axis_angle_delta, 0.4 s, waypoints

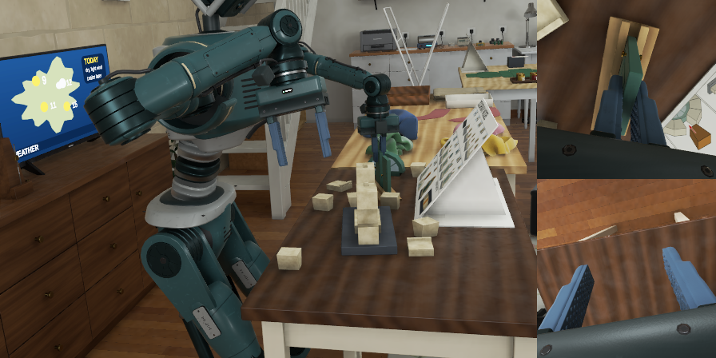R 303 -364 289, 19 -19 -96, -98 -1 -19, 66. L 352 418 94, 0 0 -100, 95 31 0, 9. Base. Camera 522 -1350 522, -27 93 -26, 96 26 -7

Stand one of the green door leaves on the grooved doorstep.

right position: 0.0 0.0 0.0
left position: 0.0 0.0 10.9; rotation: 0.02 -0.01 -1.00 26.1; gripper: 0.0
